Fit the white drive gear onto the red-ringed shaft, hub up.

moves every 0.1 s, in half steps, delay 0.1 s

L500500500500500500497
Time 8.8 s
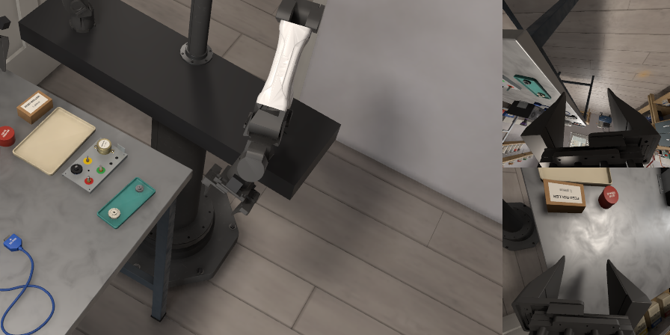C553 R383857561510585448432468434075 L528858479452577458582523448075

L488490502
L471476501500498496493
L448464500499496491500
L428458500500494489494
L413462504501494487500
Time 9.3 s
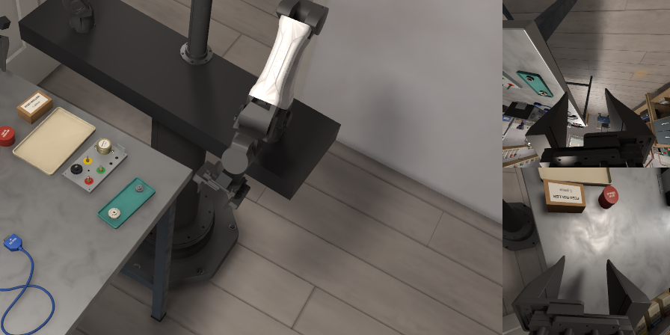C553 R383857561510585448432468434075 L521853479456579457584520450060

L404468507502494486495
L400478510502496486500
L400486510504496486494
L399494511504496486500
L400502510502496486494
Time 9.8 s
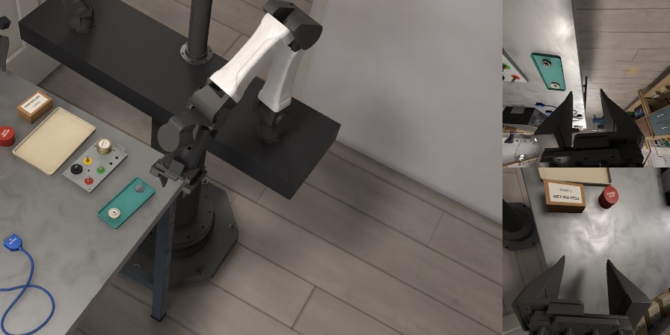C553 R382857561510585448432468434075 L497847480467583456589512455049

L404514507502496486500
L403526502502496486497
L412534502501496487500
L428536506501496487500
L451532507502496490500
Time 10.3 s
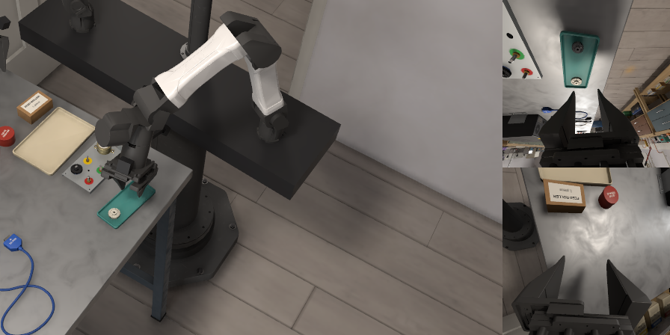C553 R383857561510585448432468434075 L473852480476586455591504459040

L466528503501498492500
L480520500
L491510501502498496497
L499504502501498498497
L500502500
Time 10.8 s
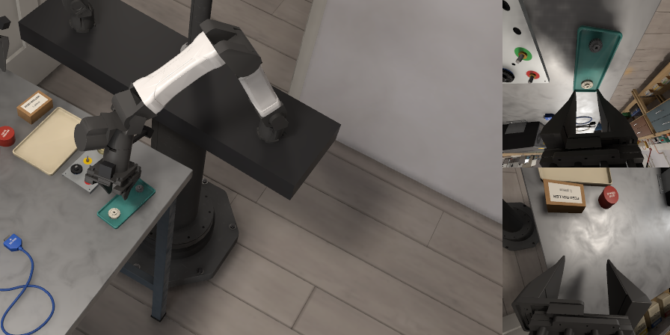C553 R383857561510585448432468434075 L467856481481588456592500461037

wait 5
L498510484498502504500
L496518468497504507500
L495530465494506508500
L498540469494506508500
L500542480
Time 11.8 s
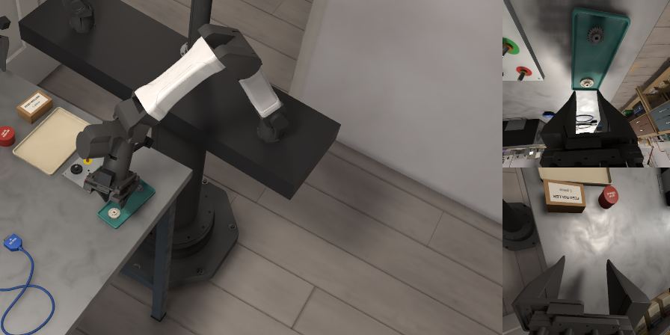C553 R382857561510585448432468434075 L466859475475585453591503458037

L499536491
L499524497
L503516499
hold
hold
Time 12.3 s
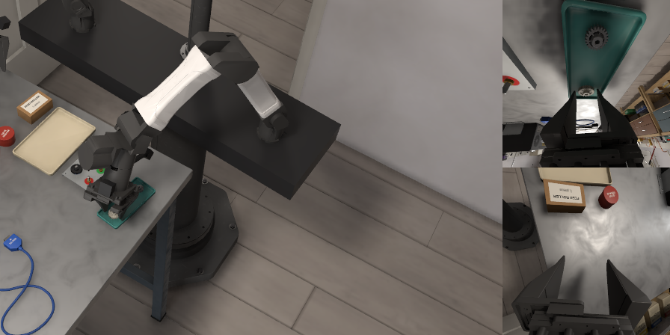C553 R383857561510585448432468434075 L465865473473584453590505457037

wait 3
L504508502502500501478
hold
L506510502
hold
L504498502501506498500
L501478503498516499500
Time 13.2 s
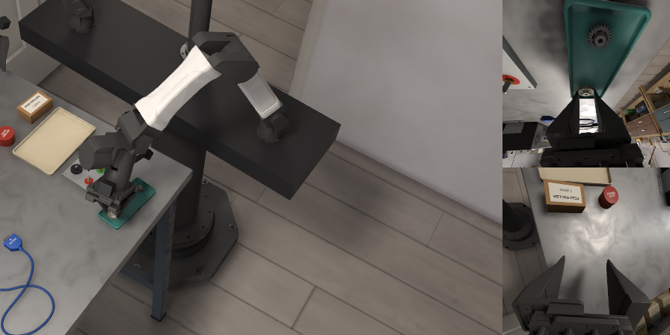C553 R383857561510585448432468434075 L465865473472583452590506457026

L498464504496524498500
L496458505496532500500
L493462506496536500500
L488468512496538500500
L484472517496540500500
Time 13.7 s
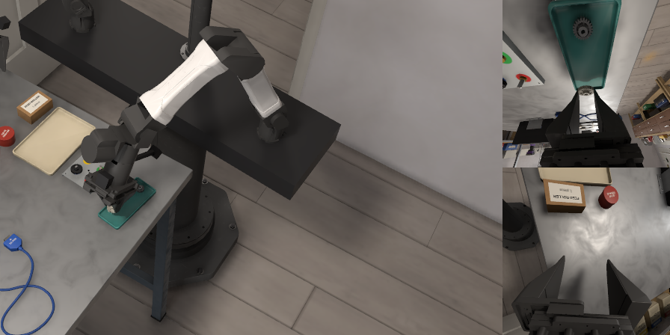C553 R383857561510585448432468434075 L464858474464583457579503439026

L482476516496538500500
L479476519496538500500
L476478525496538500500
L476480527496538500500
L476488527496538498500
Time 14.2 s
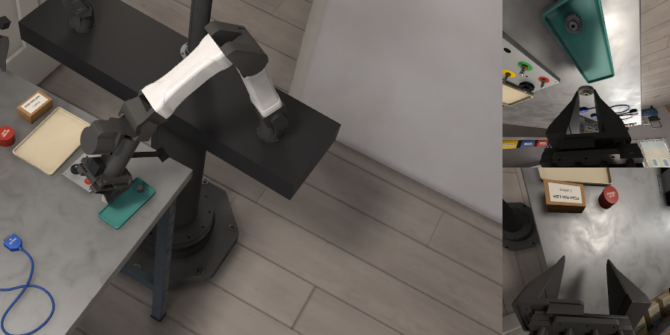C553 R383857561510585448432468434075 L460854478452582468555500417026

L476492527498538499500
L476494527498538499500
L477496527496538498500
L479498530496540498500
L479502530496540498500
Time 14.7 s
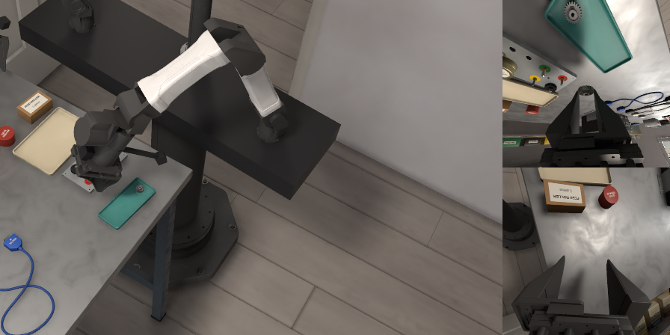C553 R382857561510585448432468434075 L454851485445581483526497404026

L479506528496538498500
L480508526496536498500
L482508527496538498500
L483510525498536499500
L486514522498532499500
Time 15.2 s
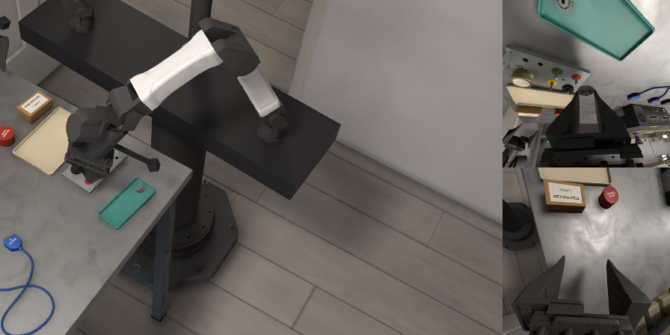C553 R383857561510585448432468434075 L449852491442582498494494400026

L490514518498524499500
L493512512499518497500
hold
L497504503500506500500
hold
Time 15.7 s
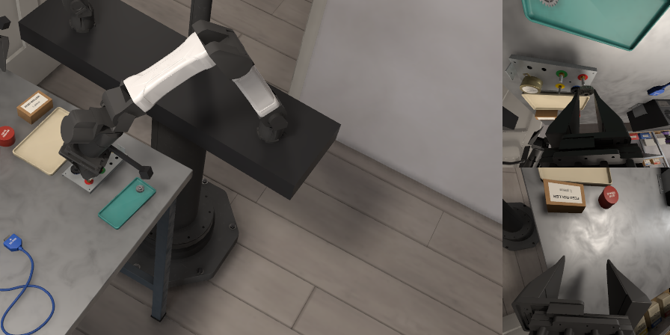C553 R383857561510585448432468434075 L447855495443582508476492403026

hold
hold
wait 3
L496508509501504498500
L493512512501506498500
L493512510501506498500
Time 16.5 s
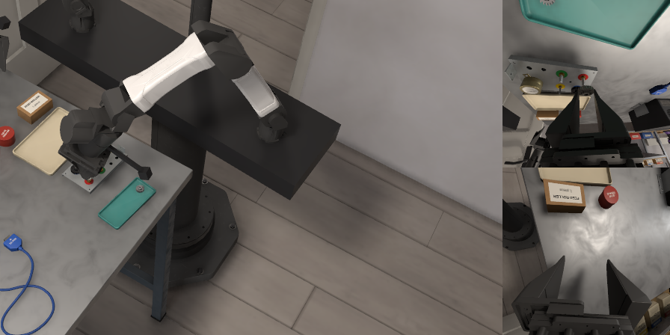C553 R383857561510585448432468434075 L447856495444582509474492404026

L498508506
L498508504501502498500
L501512503
L501514503502502496500
L502514505
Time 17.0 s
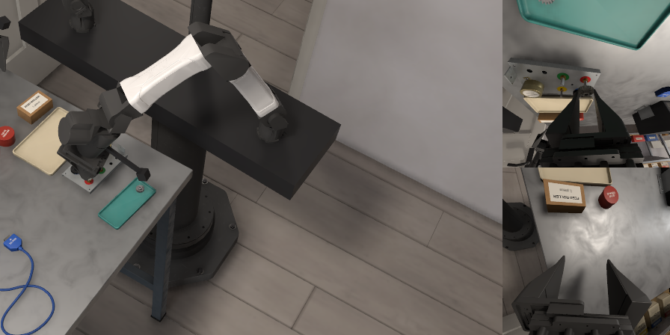C553 R383857561510585448432468434075 L446858496445583510472493404026

L505516504502502496500
L508518506502500494500
L511526509503500493500
L516530509504500491500
L516524509
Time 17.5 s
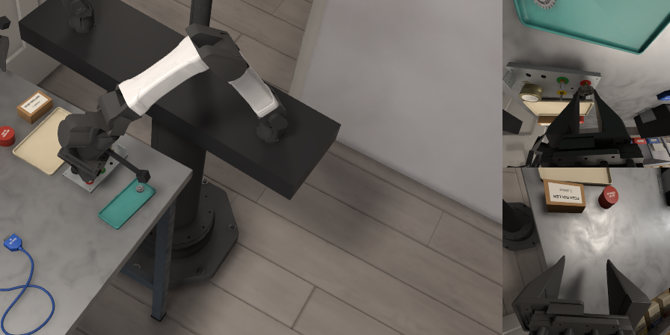C553 R383857561510585448432468434075 L447860496446584510472493404026

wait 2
L512522503504500495500
L509524499503500497500
L509530504
L515538506503500493500
L526548511502500486500
L538560512502500479500
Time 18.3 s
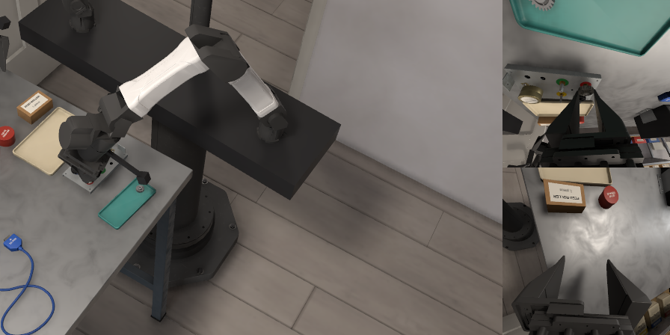C553 R383857561510585448432468434075 L447861496445583511472494404026

L546570509507498475500
L553580508511498470500
L561586515511498468500
L571586517511498468500
L578590522508498466500
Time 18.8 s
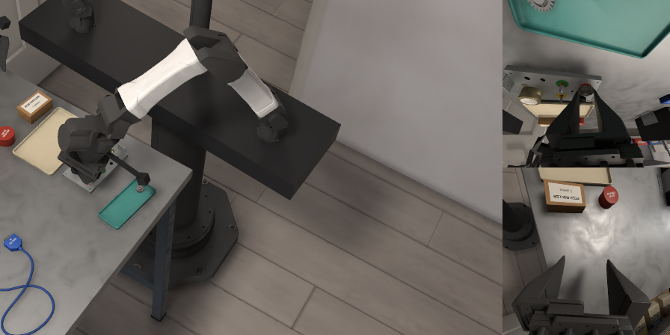C553 R383857561510585448432468434075 L447862496446584512472495404026

L579588525506498466500
L559570514505498472500
L535548504505498478500
L519532506502500486500
L506516501501500492500
